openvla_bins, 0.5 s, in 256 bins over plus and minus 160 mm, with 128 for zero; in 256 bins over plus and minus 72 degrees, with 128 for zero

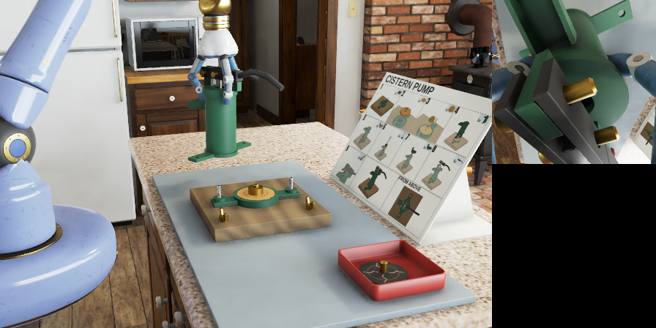R -60 -158 1277, 4 96 28, 99 0 -13, 64, tips 0 -39 146, 37 19 147, -34 20 147. Base. Camera 1377, -2 -95 -30

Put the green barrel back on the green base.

160 153 61 128 157 136 88 128 128 128 128 128 128 128 128 128 128 128 128
